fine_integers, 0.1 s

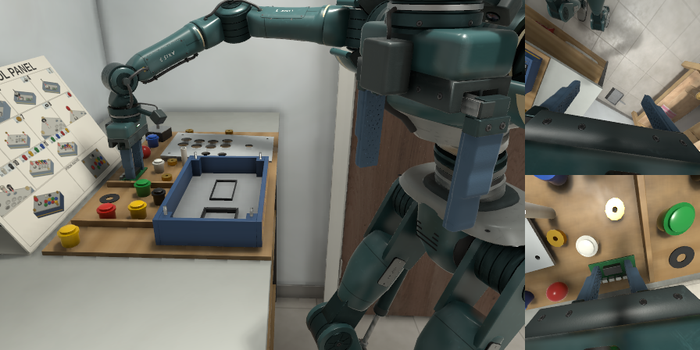R 555 -365 25, 0 0 -100, 42 91 0, 42. L 334 289 255, 0 0 -100, 0 100 0, 110. Base. Camera 546 537 401, -29 -86 -42, -95 32 -1
55493,-36534,2514,-6760,-30629,-29,4154,33447,28917,25544,-1,-31415,4,11000,0,0,0

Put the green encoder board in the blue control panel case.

55498,-36537,2523,-6765,-30625,-36,154,33452,28915,25548,-1,-31416,4,11000,3,1,0
